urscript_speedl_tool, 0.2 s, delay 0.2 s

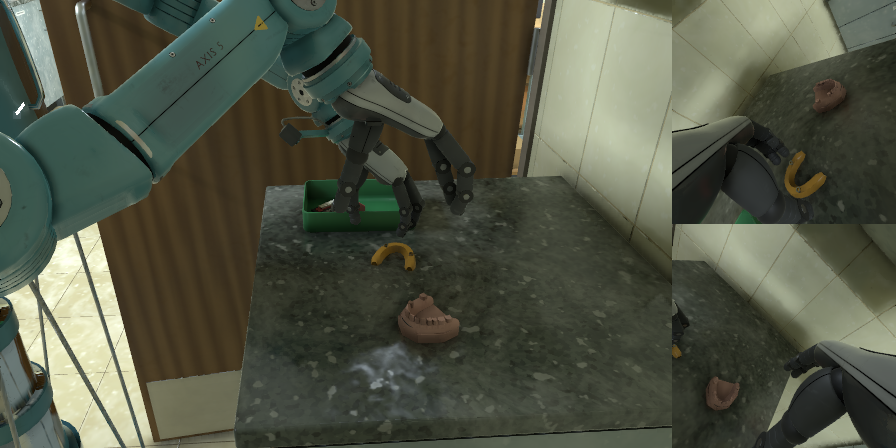R 60 252 502, 0 100 0, 100 0 5, 96, tips 15 -12 123, 21 106 124, 4 106 125. L 59 399 721, 0 100 0, -90 0 44, 60, tips 15 -9 125, 21 -85 126, 4 -84 125. Camera 461, -1 49 87, 100 1 0

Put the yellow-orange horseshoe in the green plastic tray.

speedl(in_tool([0.000, 0.000, 0.000, 0.00, 0.00, 0.00]), a=5) # right
rq_move(0) # right
set_thumb([0.000, 0.000, 0.000]) # right
set_index([0.000, 0.000, 0.000]) # right
set_middle([0.000, 0.000, 0.000]) # right
speedl(in_tool([0.000, -0.001, -0.002, 0.00, 0.00, 0.00]), a=5) # left
rq_move(94) # left
set_thumb([0.000, 0.000, 0.000]) # left
set_index([0.000, 0.000, 0.000]) # left
set_middle([0.000, 0.000, 0.000]) # left
